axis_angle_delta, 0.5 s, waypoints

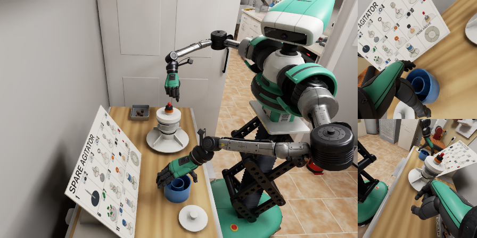R 450 -190 139, -21 4 -98, 17 99 0, 8, tips 15 30 124, 15 63 125, 6 43 74, -10 40 66, -22 39 60. L 486 329 67, 0 1 -100, -100 -1 0, 96, tips 15 22 118, 21 -115 119, 4 -116 120, -12 -116 116, -28 -113 96. Base. Camera 570 923 751, -10 -83 -56, -99 8 6

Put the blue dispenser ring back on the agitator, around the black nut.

right position: 0.0 -0.1 0.0; rotation: -0.07 0.33 -0.94 0.9; gripper: 0.9; thumb: 0.0 0.0 0.0; index: -0.1 0.0 0.0; middle: 0.0 0.0 0.0; ring: 0.0 0.0 0.0; little: 0.0 0.0 0.0
left position: 0.0 0.0 -0.8; rotation: 0.12 -0.73 -0.67 0.7; thumb: 0.0 0.0 0.0; index: 0.0 0.0 -0.1; middle: 0.0 0.1 -0.1; ring: 0.0 0.0 0.0; little: 0.0 0.0 0.0
base: 0.0 0.0 0.0
